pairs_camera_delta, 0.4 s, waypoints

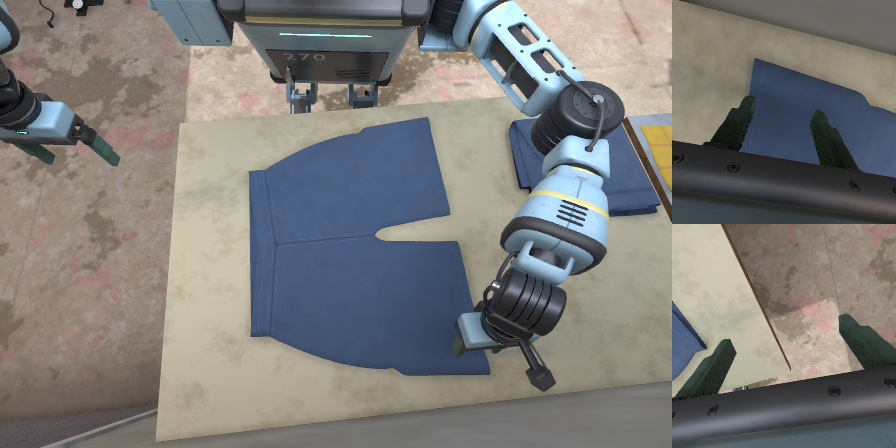R -463 -120 597, 0 35 94, -100 -3 1, 110. L 258 227 608, 2 60 80, -100 8 -4, 60. Base. Camera 739, 0 -35 -94

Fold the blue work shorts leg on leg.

R: position x=-15 y=+3 z=+12 rotation rx=-3.8 ry=+9.6 rz=+0.8 | L: position x=+0 y=+0 z=+0 | base forward=+0 left=+0 turn_left=+0.0
